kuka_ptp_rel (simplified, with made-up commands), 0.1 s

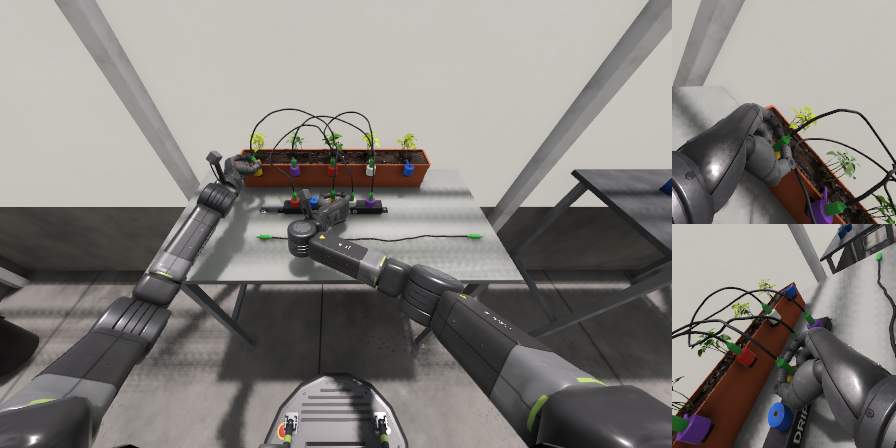R joints 54 -4 -72 64 -31 -91 172, 645 11 62, 95 16 -27, 16 -99 0, 4, tips 19 34 106, 18 61 108, 6 45 62, -10 43 56, -22 42 51. L joints 43 28 -28 75 4 -25 118, 735 254 125, 75 -63 -19, -64 -77 2, 4, tips 19 -35 105, 19 -61 107, 6 -45 62, -10 -43 56, -22 -42 50. Torso joints 266. Base. Head 0 45. Camera 105 2 533, 66 0 -75, 0 -100 0

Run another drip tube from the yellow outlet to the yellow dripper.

R: PTP_REL {A1 0.86, A2 0.31, A3 -0.86, A4 0.56, A5 1.21, A6 -0.67, A7 0.13}
R: GRIP(5.6)
L: PTP_REL {A1 0.37, A2 0.18, A3 -0.18, A4 0.32, A5 0.38, A6 -0.54, A7 -0.08}
L: GRIP(5.9)
L: SET_thumb({thumb_x -0.1, thumb_y 0.3, thumb_z 1.0})
